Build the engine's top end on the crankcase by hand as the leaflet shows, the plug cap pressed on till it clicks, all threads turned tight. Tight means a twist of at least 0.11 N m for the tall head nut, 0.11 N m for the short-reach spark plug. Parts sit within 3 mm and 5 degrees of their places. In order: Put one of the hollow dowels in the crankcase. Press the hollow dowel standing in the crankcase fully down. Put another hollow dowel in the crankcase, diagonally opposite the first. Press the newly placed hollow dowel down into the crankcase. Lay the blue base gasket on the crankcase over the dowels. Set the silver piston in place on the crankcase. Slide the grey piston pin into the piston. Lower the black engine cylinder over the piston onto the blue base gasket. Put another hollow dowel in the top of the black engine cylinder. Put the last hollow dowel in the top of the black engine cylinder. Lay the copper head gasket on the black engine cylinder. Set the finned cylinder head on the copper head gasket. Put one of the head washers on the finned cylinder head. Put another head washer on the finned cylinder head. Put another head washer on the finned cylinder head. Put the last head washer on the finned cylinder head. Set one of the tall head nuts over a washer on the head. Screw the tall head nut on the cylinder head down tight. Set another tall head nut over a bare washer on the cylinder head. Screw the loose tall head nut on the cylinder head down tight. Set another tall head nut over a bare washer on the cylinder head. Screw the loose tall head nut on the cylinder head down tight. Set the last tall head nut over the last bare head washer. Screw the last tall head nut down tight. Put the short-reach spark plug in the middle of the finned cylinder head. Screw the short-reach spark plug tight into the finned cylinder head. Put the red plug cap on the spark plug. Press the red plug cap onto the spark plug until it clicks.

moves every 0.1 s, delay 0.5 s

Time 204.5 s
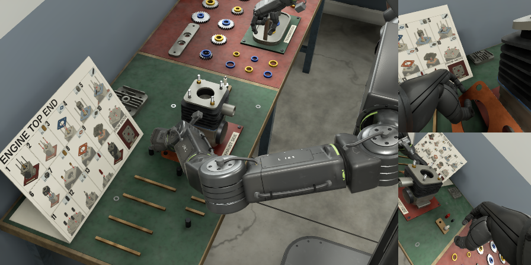C547 R551718557500600499401500512016t513519604i513560605m505536562r492534555l482533550e647676578 L483766489516590541593501463009t515477591i515447592m505463556r492466550l482466546e518695397

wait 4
L501490498497500501500
L501481497494500503500
L501469496490500505500
L501462495488500506500e496467506
L502457495486500506500e497462506
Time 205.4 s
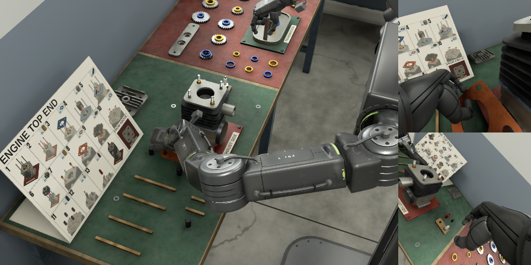C547 R551718557500600499401500512016t513519604i513560605m505536562r492534555l482533550e647676578 L482766489516590540593500463009t515477591i515447592m505463556r492466550l482466546e518694397

L502454495486500506500e499459508
L503452497486500506500
L504451498486500506500
L505450500487500506500
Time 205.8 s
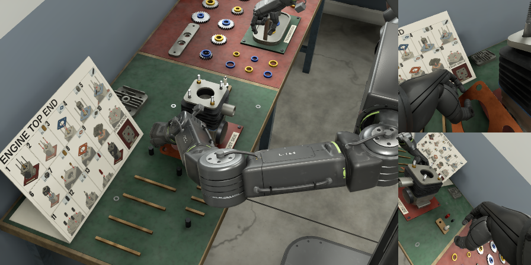C547 R551718557500600499401500512016t513519604i513560605m505536562r492534555l482533550e647676578 L482760488512593534593501463009t515477591i515447592m505463556r492466550l482466546e517690397

L506450502488500505500
L509451505489501504500e505466515
L511454510490500503500e506468519
L515464518493500503500e506474525
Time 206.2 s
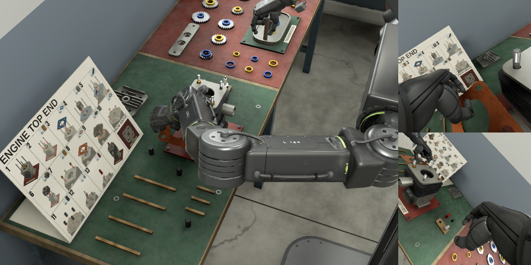C547 R551718557500600499401500512016t513519604i513560605m505536562r492534555l482533550e647676578 L482745487506598519593502463009t515477591i515447592m505463556r492466550l482466546e517678399

L519476526495500502500
L522489531
L522498534
L523502535
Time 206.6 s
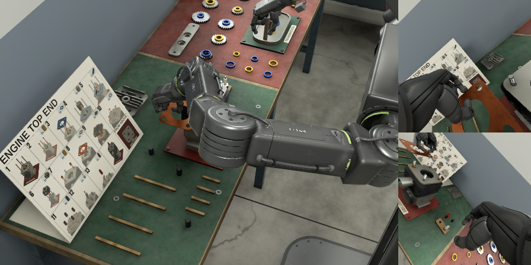C547 R551718557500600499401500512016t513519604i513560605m505536562r492534555l482533550e647676578 L484732487501600507593502463009t515477591i515447592m505463556r492466550l482466546e518666403

L522504535
L522505533e507505534
L519506529e508504532
L515508522t499497499i501506497m500500501r500500501
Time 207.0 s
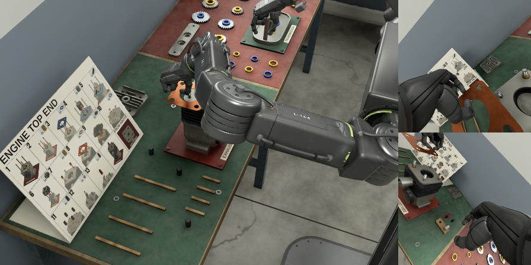C547 R551718557500600499401500512016t513519604i513560605m505536562r492534555l482533550e647675578 L490722496498600500593502462009t515477591i515447592m505463556r492466550l482466546e520660411

L511510516
hold
L503504503
hold
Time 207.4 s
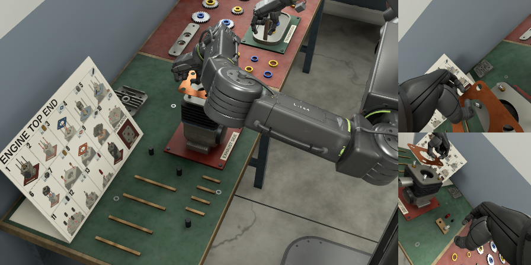C547 R551718557500600499401500512016t513519604i513560605m505536562r492534555l482533550e646675578 L497724507498600499593502462009t515477591i515447592m505463556r492466550l482466546e521661423

hold
hold
hold
hold
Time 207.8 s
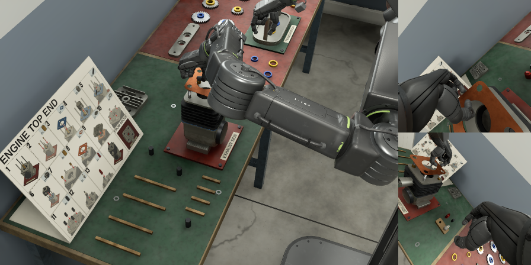C547 R551718557500600499401500512016t513519604i513560605m505536562r492534555l482533550e646675578 L500727513498600500593502462009t515477592i515448591m505463557r492466551l482466546e523663430

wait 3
L500501498498500498500
L500503499497499496500
L499505499496499494500
L500505499497499494500
hold
L500501498499500498500
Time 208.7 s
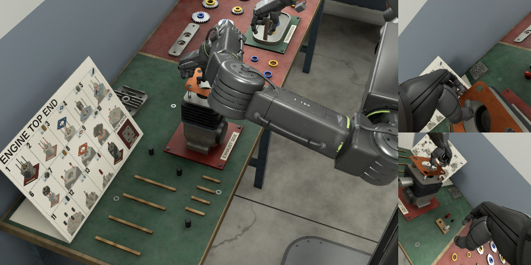C547 R551718557500600499401500512016t513519604i513560605m505536562r492534555l482533550e646676578 L500727513498600500593502462009t515477592i515448591m505463557r492466551l482466546e523663430

hold
hold
L501499499
hold
